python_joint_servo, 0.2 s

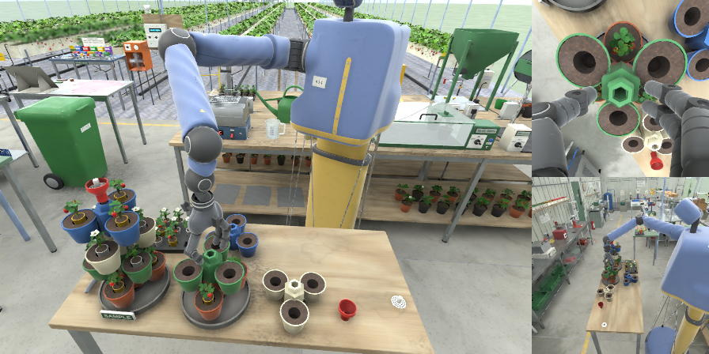R joints 100 16 -119 81 -66 13 -24, 875 -47 236, 1 0 -100, -100 0 -1, 65, tips 0 -44 176, 15 43 178, -15 43 178. Torso joints 933. Base. Camera 1279 432 895, -70 -47 -54, -56 83 1
arm.servo_j([1.748, 0.274, -2.072, 1.411, -1.148, 0.225, -0.427])
arm.gripper.move(0.065)
arm.move_thumb(0.000, -0.044, 0.176)
arm.move_index(0.015, 0.043, 0.178)
arm.move_middle(-0.015, 0.043, 0.178)
torso.move(0.933)
base.move(0.000, 0.000, 0.000)

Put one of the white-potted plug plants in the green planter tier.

arm.servo_j([1.772, 0.303, -2.064, 1.448, -1.164, 0.230, -0.428])
